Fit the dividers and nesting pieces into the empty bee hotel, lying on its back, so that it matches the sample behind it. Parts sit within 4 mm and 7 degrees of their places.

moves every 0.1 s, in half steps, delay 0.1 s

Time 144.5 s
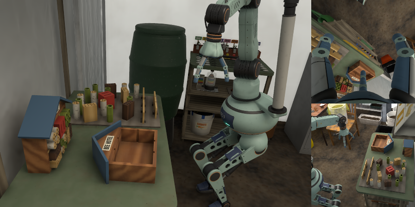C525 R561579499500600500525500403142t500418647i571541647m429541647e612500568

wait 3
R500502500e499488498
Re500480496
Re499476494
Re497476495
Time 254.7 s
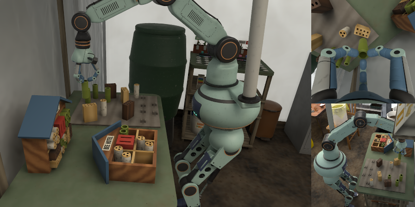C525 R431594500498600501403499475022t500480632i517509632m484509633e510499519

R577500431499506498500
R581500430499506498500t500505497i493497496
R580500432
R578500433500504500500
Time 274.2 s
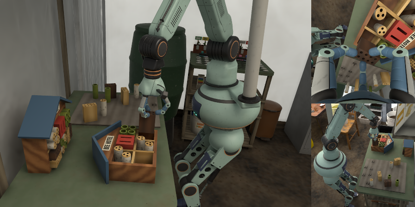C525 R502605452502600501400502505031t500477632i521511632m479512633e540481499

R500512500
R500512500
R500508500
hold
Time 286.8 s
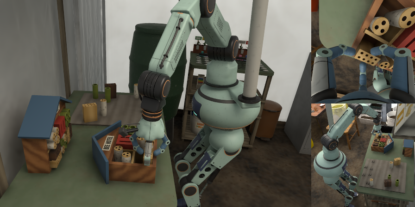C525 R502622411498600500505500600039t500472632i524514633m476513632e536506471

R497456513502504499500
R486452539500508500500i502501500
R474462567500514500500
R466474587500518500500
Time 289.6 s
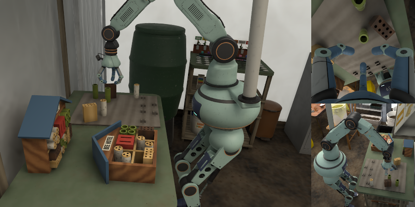C525 R449612550499600499590501543045t500469632i526515633m474515633e515491540

R472518573502516499500
R482524548500512500500
R490526525501508502500
R497518508
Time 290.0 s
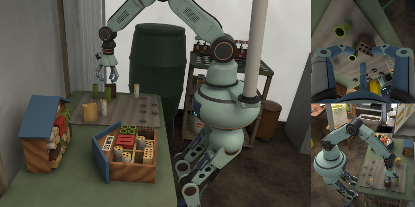C525 R444616564500600500594500533045t500469632i526515633m474515633e510498548

R498506501
hold
R500500500
R500504500
R500518500
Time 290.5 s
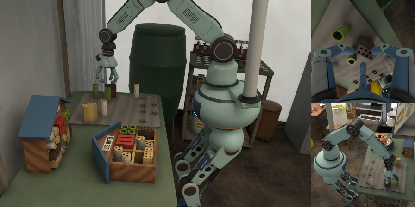C525 R444618564499600500595501533045t500469632i526515633m474515633e509499549

R500532500
R499524498
hold
R502500499
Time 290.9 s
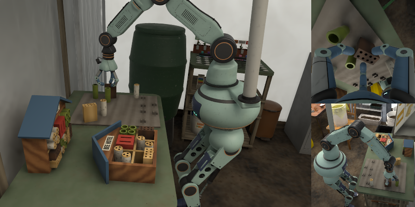C525 R444622564499600500594501533045t500469632i526515633m474515633e508502549

Rt500503500i495497500m504497500
hold
Rt500504500m504497500
Rt500505500i495497500m504498500
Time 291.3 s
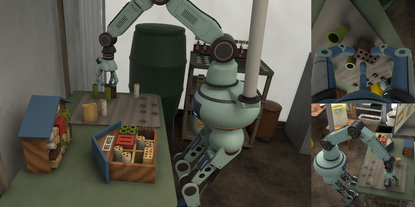C525 R444622564499600500594501533039t500472632i523513633m476514633e508502549

Ri495497500m504498500
Rt500504500i498499500m504498500
Rt500499499i497499498m503499498
Rt500501498i494497496m505497496
Rt500503497i491496494m508496494
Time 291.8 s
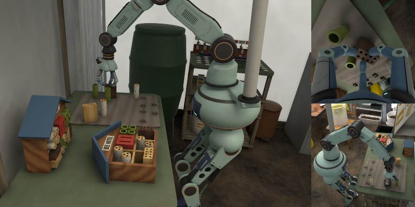C525 R444622564499600500594501533032t500475633i521512634m479512633e508502549

Rt500504498m508496495
R500496500
R500480500
R500456500
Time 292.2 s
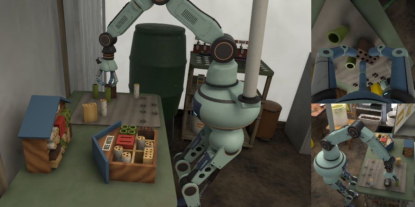C525 R444622564499600500594501533032t500475631i521511633m478511633e508502549

R500426500m509497496
R501408497
R503408485499498498500
R510420468499496498500
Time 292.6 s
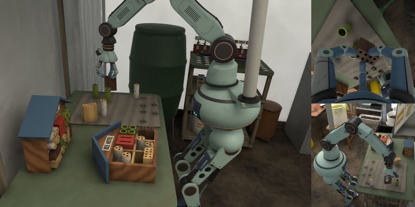C525 R444608564499600500595501533032t500475632i521511633m478511633e513494548

R520444438500490500500
R529466411500484500500
R534486395499480498500
R535496392499478498500
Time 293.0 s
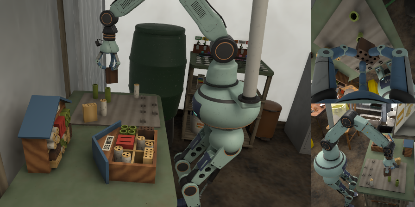C525 R448595551499600500592501539032t500475632i521511633m478511633e521485541

R534500395500478500500
R535500392500476500500
R537500391499474498500
R534500395499474498500
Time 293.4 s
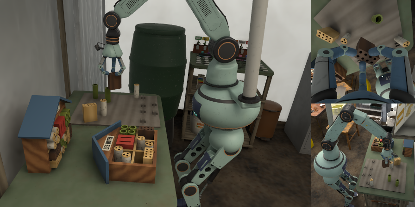C525 R456595528499600501584501555032t500475632i521511633m478511633e526481532

R534500395499472498500
R534500395499472498500
R534500395497472499500
R534500395498472501500t500503499i491497495m510498495
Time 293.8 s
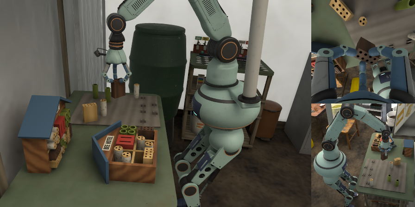C525 R463595505500600501571500571032t500475632i521511633m478511633e530479523

R536500394500470500500
R536500394499470498500
R535500392497470499500
R534500395497472499500
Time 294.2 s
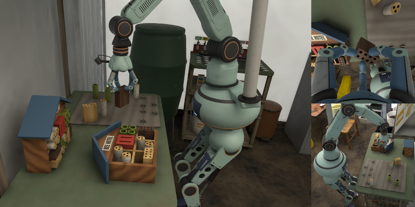C525 R471595482499600501553500585032t500475632i521511633m479511633e532480514

R535500397500474500500
R534500395500472500500
R534500395497474499500
R534500395497476499500
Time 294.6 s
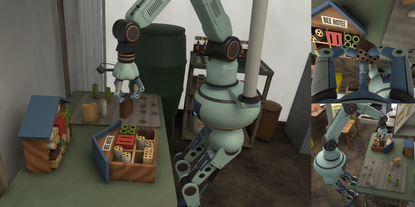C525 R478595458499600501534499594032t500475632i521511633m479511633e533483504

R534500395500476500500
R534500395500476500500t500503499
R534502395497478499500
R535502397497480499500
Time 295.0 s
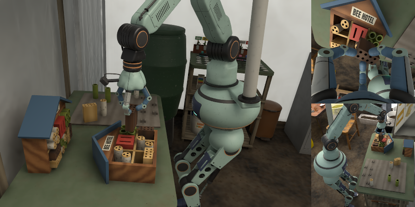C525 R486595435499600501517499599032t500475632i521511633m479511633e534488492

R530504408498484501500
R523508423500488500500
R517514449m510498494
R510518470
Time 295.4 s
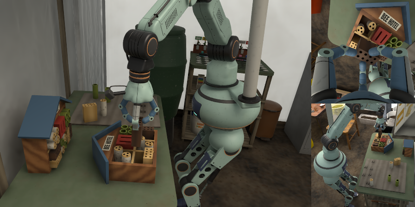C525 R492596415499600501504500600032t500475632i521511633m479511633e536496480

R504516487
R501512497i490498495
R500506500498500501500
hold
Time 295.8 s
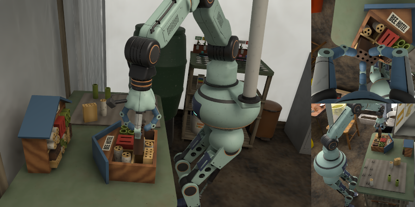C525 R493599411500600500504500600032t500475632i521511633m479512632e536499477

hold
hold
R499508503496500500500t500502499
R498518505489502501500m510498495
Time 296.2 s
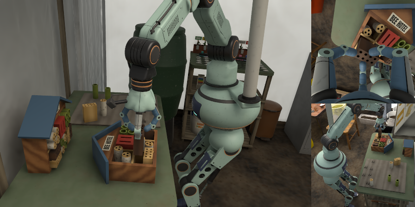C525 R493600411499600499503501600032t500475632i521511633m479512632e536499477

R503526505
R505532502
R506526499
R502516499
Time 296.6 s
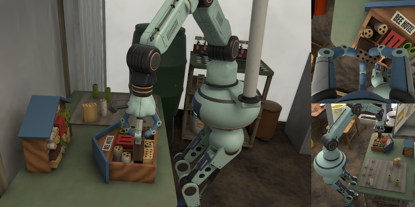C525 R494606412499600495504505600032t500475632i521511633m479512632e535499478

R500512500
R500514500
R500508500
hold
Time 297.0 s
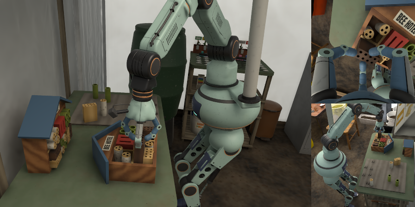C525 R494609412499600495504505600032t500475632i521511633m479512632e535500477

hold
hold
R498526501
R498552501
R498558501
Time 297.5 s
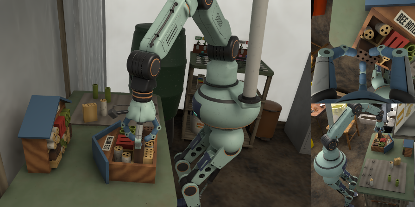C525 R494611412499600495504505600032t500475632i521511633m479512632e534501476

R499544498i492498496m508498496
R500524500t500501500i497499499m503499499
Rt500499500i501501500m499501500
Rt500496500i503502500m497502500
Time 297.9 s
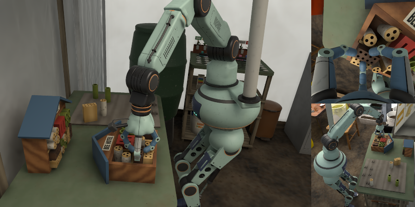C525 R494620411499600495504505600032t500475632i521511633m479512632e532506474

Rt500497500
Ri503502500
hold
hold
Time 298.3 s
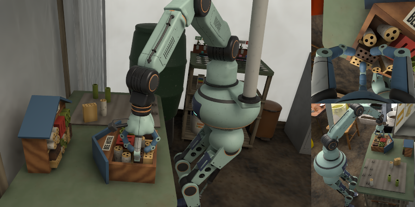C525 R494620412499600495504505600039t500472632i524514633m476513633e532506474

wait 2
R496480509t500503500i497499499m502499499
R489460523501498502500t500505499i494497497m505498498
R475458553501496502500t500502500i498499499m502499499
R462470580502494499500t500499501i500500501m500500501
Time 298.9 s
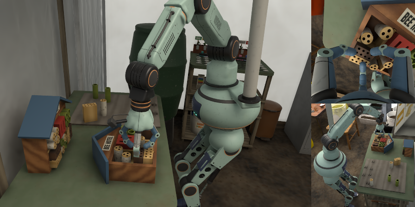C525 R493616414498600495504505600035t500475632i522513632m477513632e532503476

R453484596502494499500
R451494602502494499500i501501501
R454500602502494499500
R454500602503494501500
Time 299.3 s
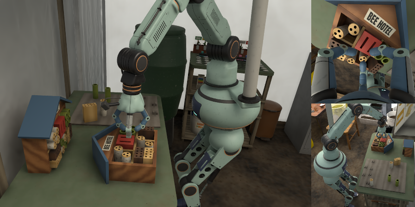C525 R484612433499600496499504600035t500474633i522513633m478513633e529496487

R453500601503494501500
R451500602502494499500
R450500604502494499500
R453500601503494501500
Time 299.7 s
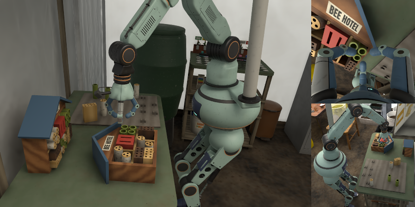C525 R473612456499600496495504600035t500474633i522513633m478513633e525492499

R453500601504494500500
R451498602504492500500
R451498602503492501500
R451500602503494501500
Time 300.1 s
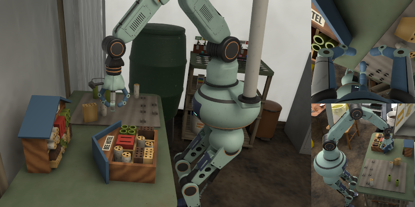C525 R463612478499600498490502599036t500474633i522513633m478513633e520491509

R452502603503496501500
R453504598502494499500
R456508590
R464518575503496501500
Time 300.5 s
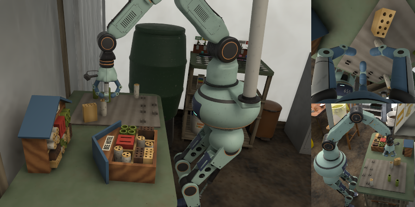C525 R452612500499600499485501599036t500474633i522513633m478513633e516493519

R478526549503496501500
R489528526
R494518510
hold
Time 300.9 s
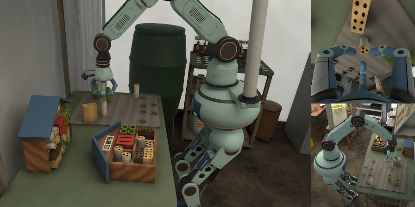C525 R447617512500600500483500599036t500474633i522513633m478513633e511497524

hold
R502500499
hold
hold
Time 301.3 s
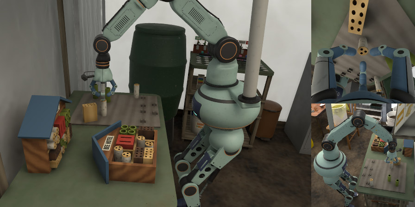C525 R447618512499600500483500598036t500474633i522513633m478513633e511497524

R500516500500498500500
R500530500500496500500t500506500i496497500m504498500
R500524500500496500500
R499508498i496497500m505498500
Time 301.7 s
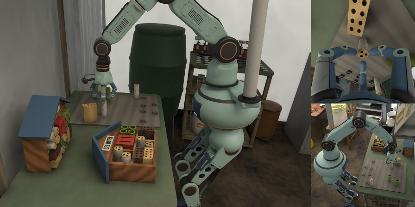C525 R447622512500600500481500598031t500477633i521512633m479512633e509499523

Rt500503500i495497500m505498500
Rt500503500i495498500m504497500
Rt500503500i498499500m504497500
Rt500500498i498499498m502499498
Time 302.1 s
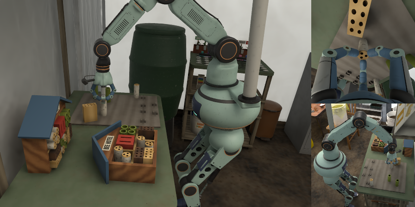C525 R447622512499600500480500598023t500480633i517510634m483510633e509500523

Rt500502497i495497496m505497496
R500498500
R500478500
R500454500
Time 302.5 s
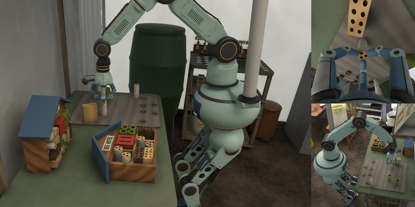C525 R447621512499600500480500598023t500480632i517509633m484509633e509499523

R500426500
R501408497
R507410483500498500500
R514422466500492500500
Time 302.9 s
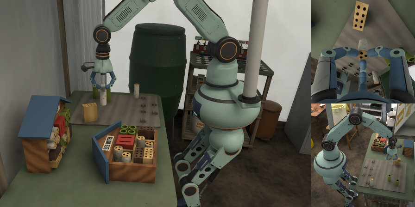C525 R447605512499600500480500598023t500480632i517509633m484509633e515492524

R526446437500486500500t500504498i494496496m506497496
R536470412499480498500t500503499i495497497m505498497
R544486397501472497500
R543496395500470500500t500503498i494497496
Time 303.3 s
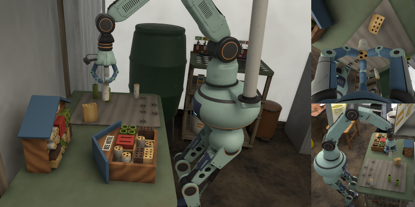C525 R453595496499600500468500595023t500480633i517509633m484509632e523485520

R543500395500468500500
R546502396499466498500t500504498i494496496
R544502397499466498500m506497497
R543500395498464501500
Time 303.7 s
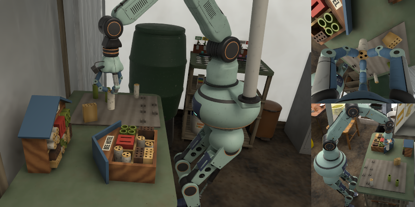C525 R463595474499600501446499584023t500480633i517509633m484509632e526485511

R544500397498464501500i493496496
R544500397499466498500t500505497m507497496
R544500397499468498500
R543500395497468499500i492496495
